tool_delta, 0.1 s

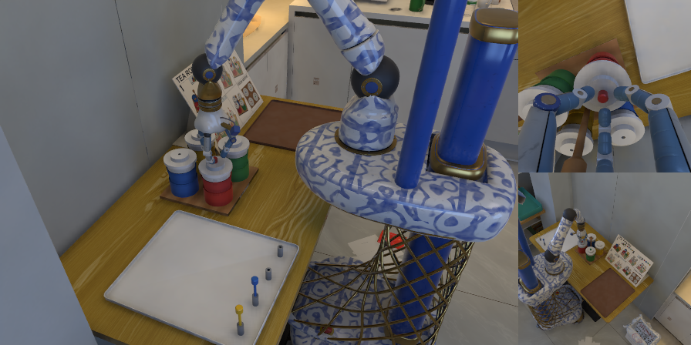R -133 658 961, -1 100 0, -96 -1 -29, 29, tips 0 -23 146, 19 11 147, -19 11 147. Base. Camera 1558, -1 60 80, 100 1 0

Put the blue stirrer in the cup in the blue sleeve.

R535500492500500500475t500507497i492495496m508495496 B500500500
